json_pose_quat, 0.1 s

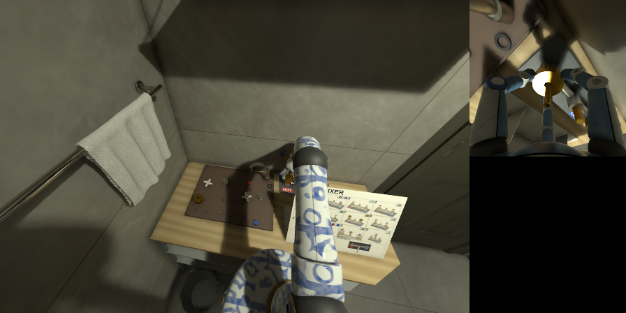R 654 -42 75, -1 3 -100, 34 -94 -3, 48, tips 0 -31 147, 28 17 146, -28 16 146. Base. Camera 20 165 834, 70 13 -71, 18 -98 0
{"arm": {"position": [0.654, -0.042, 0.075], "rotation": [0.014, -0.985, -0.172, 0.004], "gripper": 0.048, "thumb": [0.000, -0.031, 0.147], "index": [0.028, 0.017, 0.146], "middle": [-0.028, 0.016, 0.146]}, "base": [0.000, 0.000, 0.000]}

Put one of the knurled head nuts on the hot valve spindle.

{"arm": {"rotation": [0.014, -0.971, -0.240, 0.005], "gripper": 0.050, "thumb": [0.000, -0.033, 0.147], "index": [0.028, 0.016, 0.146]}}
